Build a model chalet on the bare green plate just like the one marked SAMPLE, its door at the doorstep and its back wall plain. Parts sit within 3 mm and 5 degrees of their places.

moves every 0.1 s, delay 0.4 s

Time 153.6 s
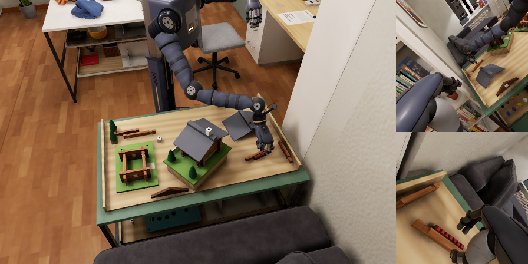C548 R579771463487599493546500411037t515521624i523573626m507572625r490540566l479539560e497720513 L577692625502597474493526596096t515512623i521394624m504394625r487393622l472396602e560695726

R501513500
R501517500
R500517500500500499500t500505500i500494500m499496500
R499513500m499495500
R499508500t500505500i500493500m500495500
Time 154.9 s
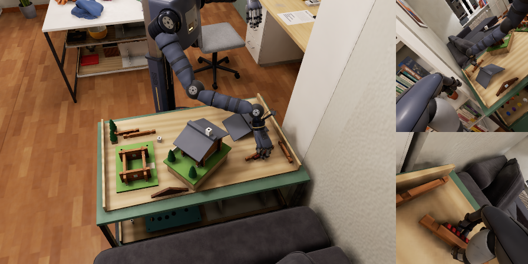C548 R580780463488599494546500411023t515526625i524564626m506565626r490540566l479539560e498721516 L577692625502597474493526596096t515512623i521394624m504394625r487393622l472396602e560695726

Ri498489497m499492497r500500497l501501498
Rl501500498
Rr500500497l500500498
Rr500500497l500500498
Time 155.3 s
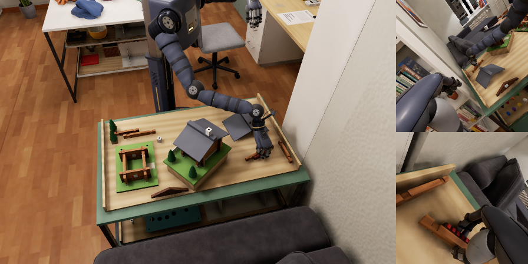C548 R580780463488599494546500411021t515527624i524563626m507564625r490540564l479539557e498721516 L577692625502597474493526596096t515512623i521394624m504394625r487393622l472396602e560695726

R500495500
R500486500r500501497l500501498e497496494
R497474499500499500500e491496489
R491463498500497500500
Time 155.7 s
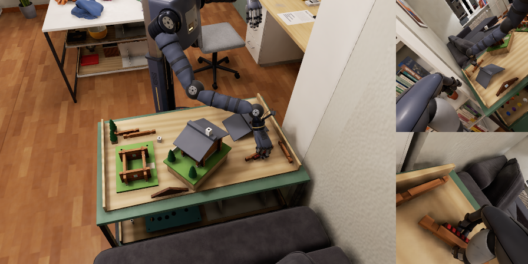C548 R580780463488599494546500411021t515527625i524563626m506564625r491540561l479540555e498721516 L577692625502597474493526596096t515512623i521394624m504394625r487393622l472396602e560695726

R484453496499495501500r499501499l500501499
R478444494498492501500
R471441494499490501500
R466443495501489500500r500502499l500501499
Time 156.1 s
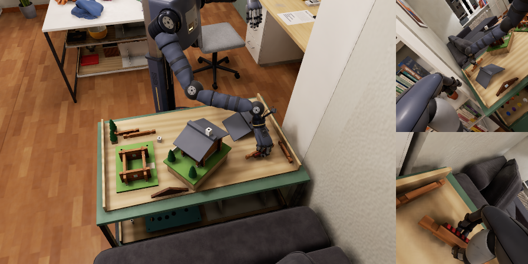C548 R580776463488599494547500411021t515527625i524563626m506563625r491540558l479540553e496720513 L577692625502597474493526596096t515512623i521394624m504394625r487393622l472396602e560695726

R465450495502490500500e463485477
R466460496502492500500
R471471498501494500500
R479481499501496500500
